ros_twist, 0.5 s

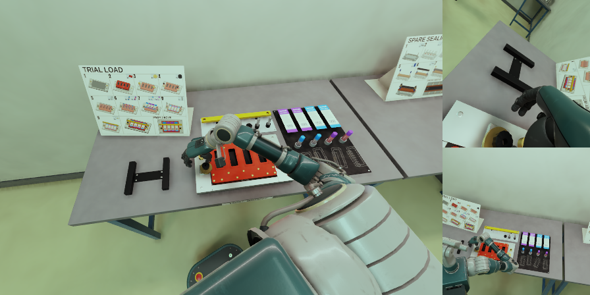R 440 -127 942, 0 0 -100, 53 85 0, 51, tips 4 17 122, 24 82 125, 7 83 125, -10 40 66, -21 39 59. Base. Head -30 56. Camera 115 -40 1540, 48 -28 -83, -50 -87 0

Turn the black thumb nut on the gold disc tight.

twist: {linear: {x: -0.019, y: 0.038, z: 0.000}, angular: {x: 0.00, y: 0.00, z: 0.12}}
gripper: {position: 0.061}
thumb: {thumb_x: 0.021, thumb_y: -0.005, thumb_z: 0.003}
index: {index_x: 0.000, index_y: 0.000, index_z: 0.000}
middle: {middle_x: 0.000, middle_y: 0.000, middle_z: 0.000}
ring: {ring_x: 0.000, ring_y: 0.000, ring_z: 0.000}
little: {little_x: 0.000, little_y: 0.000, little_z: 0.000}
cmd_vel: {linear: {x: -0.001, y: -0.001}, angular: {z: -0.003}}
head: {pan: 0.00, tilt: 0.00}
